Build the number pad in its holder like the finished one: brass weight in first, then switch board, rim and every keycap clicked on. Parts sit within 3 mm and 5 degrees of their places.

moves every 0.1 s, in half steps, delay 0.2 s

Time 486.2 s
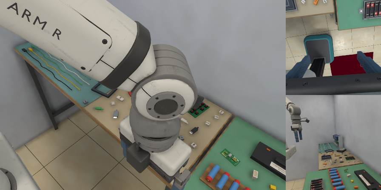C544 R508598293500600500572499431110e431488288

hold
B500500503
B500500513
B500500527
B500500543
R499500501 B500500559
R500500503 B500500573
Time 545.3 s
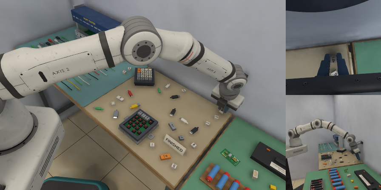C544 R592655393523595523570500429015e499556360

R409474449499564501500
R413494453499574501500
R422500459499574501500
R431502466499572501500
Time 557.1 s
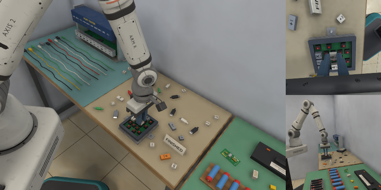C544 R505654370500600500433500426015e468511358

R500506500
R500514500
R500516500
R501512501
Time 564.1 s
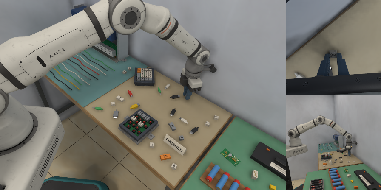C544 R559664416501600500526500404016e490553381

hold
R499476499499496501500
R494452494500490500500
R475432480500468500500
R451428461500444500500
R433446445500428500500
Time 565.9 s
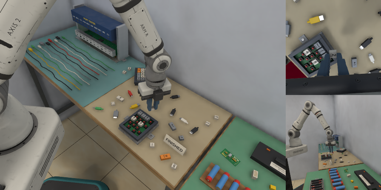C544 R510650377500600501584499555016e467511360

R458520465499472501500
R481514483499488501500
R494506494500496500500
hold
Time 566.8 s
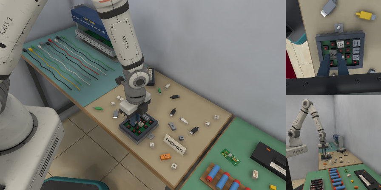C544 R500654368500600500567500574016e466509357

R501514501
R500510500
hold
R500502500500500500510
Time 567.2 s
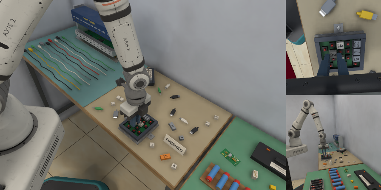C544 R500657369500600500567500574016e468511358

R500500500500500500507
hold
hold
hold
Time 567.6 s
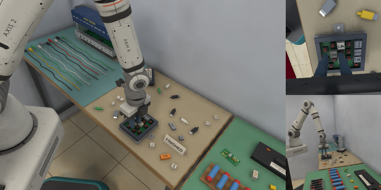C544 R500657369500600500567500574023e468511358

R496494504
R493490507500500500478
R494492506
hold
hold
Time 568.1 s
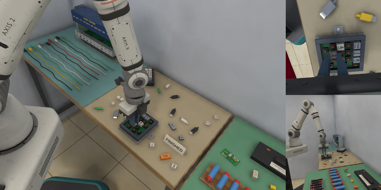C544 R499655370500600500567500574005e467510358

R500502500
R500506500
R500512500
R500520500
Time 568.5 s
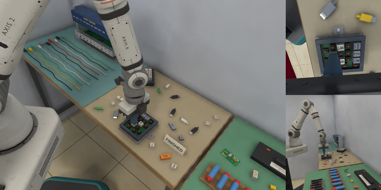C544 R499656370500600500567500574000e467511359

R500522500
R500522500
hold
hold
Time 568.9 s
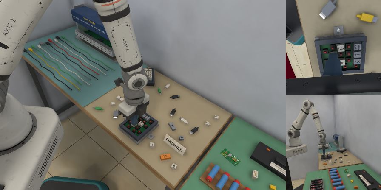C544 R499657370500600501567499574000e468511359

R500510500
R501496499499500501528
R510480499
R526464495
R560466487
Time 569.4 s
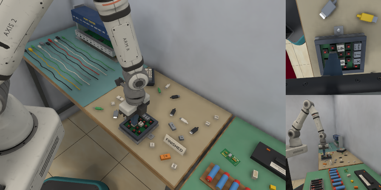C544 R500655370500600500567500574004e467510358

R591478482500504500500
R589492483500526500500
R571498487500552500500
R551500490499572499500
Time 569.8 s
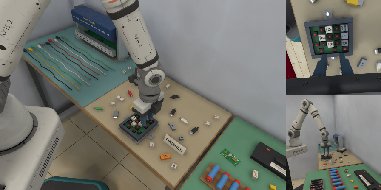C544 R516650366500600500573500569028e470512354

R544500491499580499500
R538502494500582500500
R535504494500582500500
R533504494500582500500
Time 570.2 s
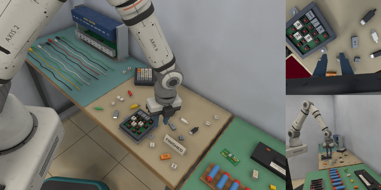C544 R526650364500600500598500519028e474515353

R533504494499582499500
R533506494500582500500
R533508494500582500500
R534508495500582500500
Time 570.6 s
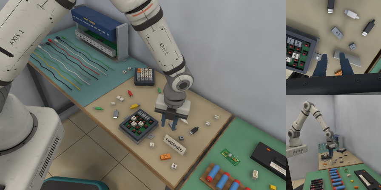C544 R533651363500600500591500459028e478519352

R533510494500582500500
R535514494500582500500
R538518494500580500500
R537520492500566500500
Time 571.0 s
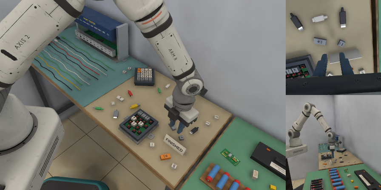C544 R540654361500600500551500414028e482523351

R534520492500550500500
R521514496499528499500
R507506499
R500500500500500500500
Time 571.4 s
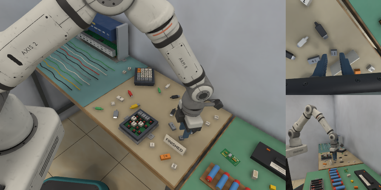C544 R547658360500600500515500401028e487529350

hold
R500500500
R499502501
R499512501
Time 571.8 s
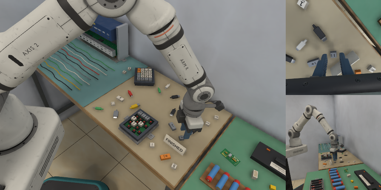C544 R547658360500600500515500401028e487529350

R499524499
R501528499
R500524500
R500514500
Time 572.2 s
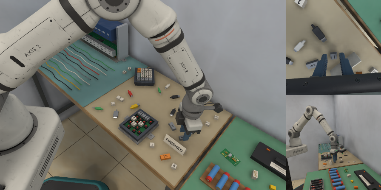C544 R547662360500600500515500401028e489532350

R500506500
hold
R500500500500500500485
hold
hold
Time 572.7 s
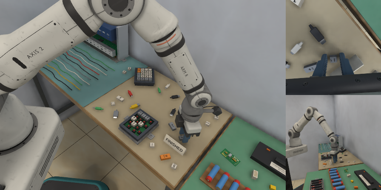C544 R547664360500600500515500401028e490533351

hold
R500500500500500500495
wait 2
R500480500500498500500
R497462500500490500500
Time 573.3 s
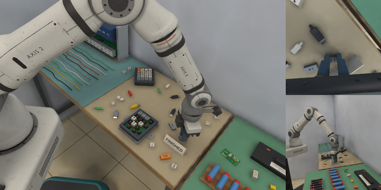C544 R547664360500600500515500401016e490533351

R493456501500462500500
R491462503500436500500
R491470505500424500500
R487476507500422500500
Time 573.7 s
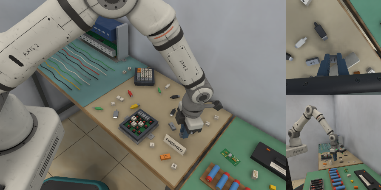C544 R546657360500600500534500406016e486527350

R483482508500422500500
R483484508500422500500
R481486507500422500500
R480488508500422500500
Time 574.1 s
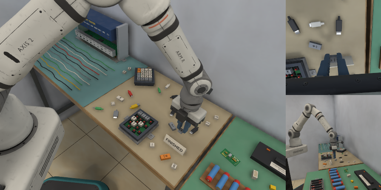C544 R543651362500600500584500446016e482523351

R481490510500422500500
R480494511500422500500
R480496511500422500500
R476496509500422500500
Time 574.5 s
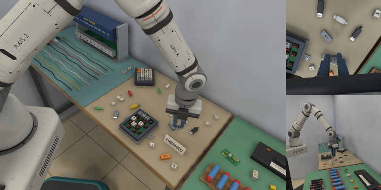C544 R539649364500600500600500501016e479520352

R474498511501422501500
R473498512501424501500
R467500515500434500500
R456502520500448500500
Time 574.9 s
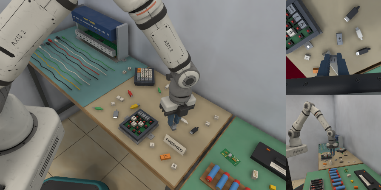C544 R534649366500600500587500550016e477518353

R436510528500470500500
R423516535
R433520531
R456522520
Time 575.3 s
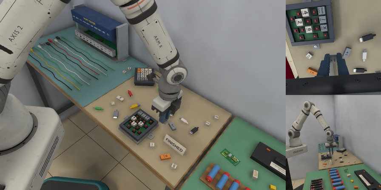C544 R523650371500600500567500575016e472514357

R479514509
hold
hold
hold
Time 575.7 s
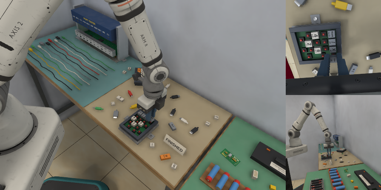C544 R514654375500600500567500574016e471514360

R500508500
R499514501
R499516501
R500514500
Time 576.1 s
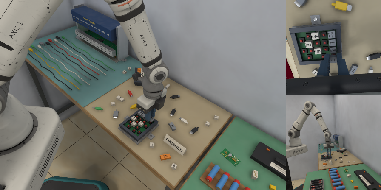C544 R514655375500600500567500574016e472515360

hold
R500504500500500500510
R500506500500500500507
hold
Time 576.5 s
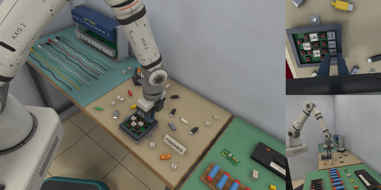C544 R514657375500600500567500574016e473516361

hold
R501498499
R506490494
R509486492
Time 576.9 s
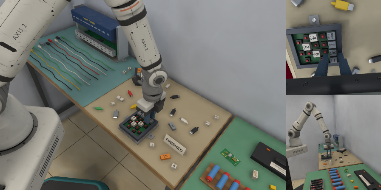C544 R514658375500600500567500574023e473517361

R509490495
hold
R500498500
R500498500500500500478
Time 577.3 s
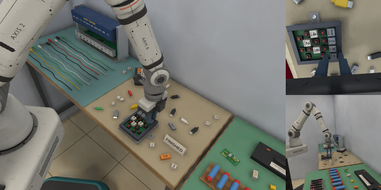C544 R516656374500600500567500574023e473516360

hold
hold
hold
hold
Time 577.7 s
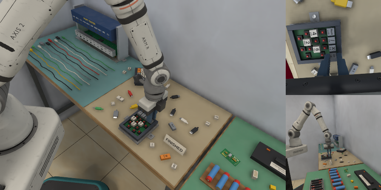C544 R516655374500600500567500574006e473516360

hold
R499502499
R499508499
R500514500
R501516501
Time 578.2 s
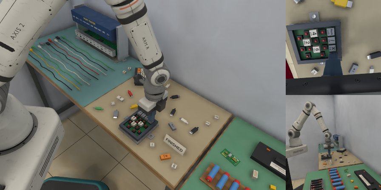C544 R515656374500600500567500574000e473516360

R501520501
hold
R499520501
hold
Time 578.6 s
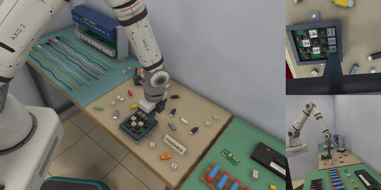C544 R515657374500600500567500574000e474517360

hold
R499510501
R499498501500500500528
R494482506
R486468511500504500500
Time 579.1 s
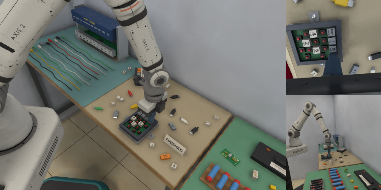C544 R515657374500600500567500574000e473516360

R460468528500514500500
R433478545500526500500
R414490558500534500500
R408498561500540500500
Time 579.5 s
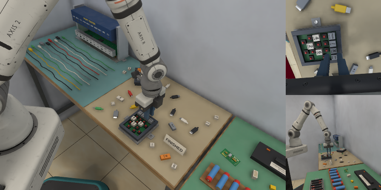C544 R509651378500600500572500569026e466511362

R408504561500544500500
R410510562501544501500
R414522558501540501500
R424530551499534501500
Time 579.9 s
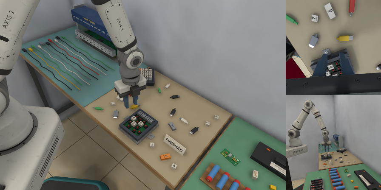C544 R490651391501600500589499545028e456508372

R446528539499522501500
R466522525501510501500
R484512510
R494506503
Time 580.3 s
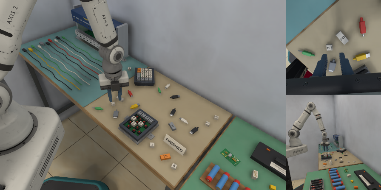C544 R476657402500600499597500525028e453511382

hold
hold
R501512499
R500524500
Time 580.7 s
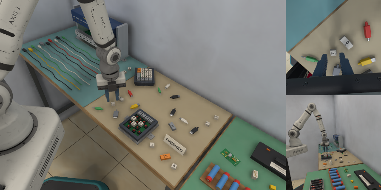C544 R474658403500600500597500525028e453511382

R500528500
R500524500
R500514500
R500506500
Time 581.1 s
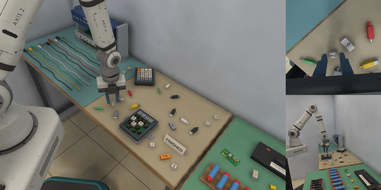C544 R474663402500600500597500525028e456515385

R500502500
R500500500500500500485
hold
hold
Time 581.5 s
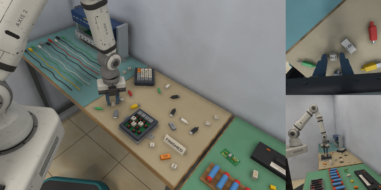C544 R474664402500600500597500525028e457516386

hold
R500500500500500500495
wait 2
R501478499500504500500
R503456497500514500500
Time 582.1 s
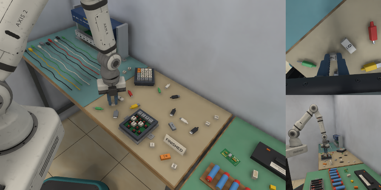C544 R474664403500600500597500525016e457516386

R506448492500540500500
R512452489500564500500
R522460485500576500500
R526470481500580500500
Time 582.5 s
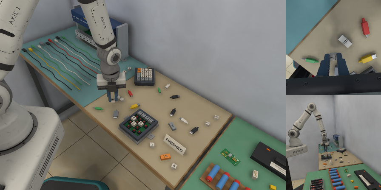C544 R476654401500600500600500497017e452509379

R526480478500580500500
R527488476499578501500
R529492478499578501500
R529496478499580499500
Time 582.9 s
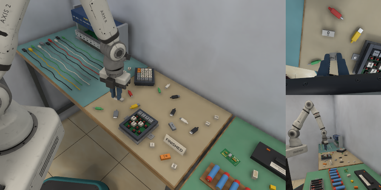C544 R481650397500600501585500448016e452506373

R529498478499580499500
R529500478500578500500
R529502478500578500500
R527502476500578500500
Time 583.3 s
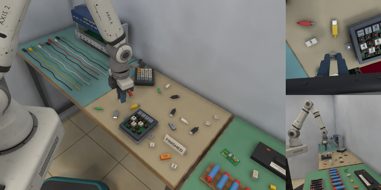C544 R488649392500600500535500406016e455506370

R529504475500578500500
R530506474499578499500
R533510474499578499500
R534512472500576500500
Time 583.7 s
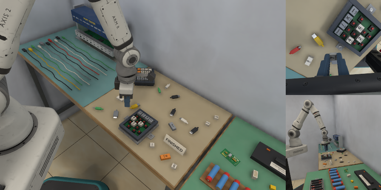C544 R493650387500600500484500401016e459507367

R533516474500564500500
R530520477500546500500
R517514486500524500500
hold
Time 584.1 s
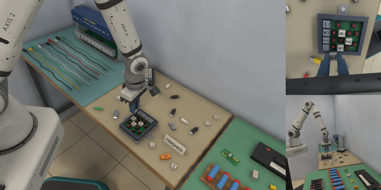C544 R500653381500600500438500422016e465511364

hold
hold
R500506500500498500500
R500514500
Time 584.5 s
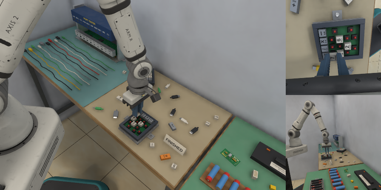C544 R502654380500600500433500426016e466511364

R500514500
R500508500
R500504500
R500502500500498500510
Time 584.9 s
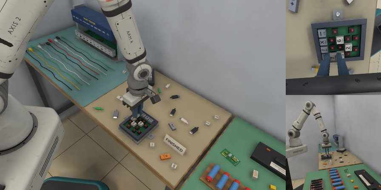C544 R502656380500600500434500425016e467513365

R500500500500498500507
R500500500
hold
hold
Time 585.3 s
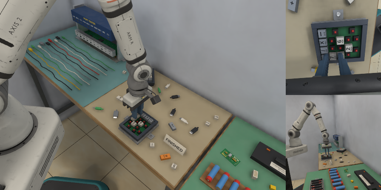C544 R502657380500600500434500425023e468513365

R500494500
R500490500500500500477
R500492500
hold
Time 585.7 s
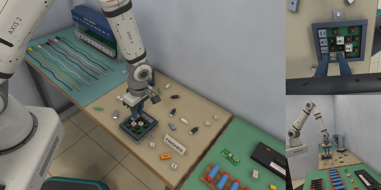C544 R502656380500600500434500425009e467512364

hold
R500500500
R500506500
R500514500
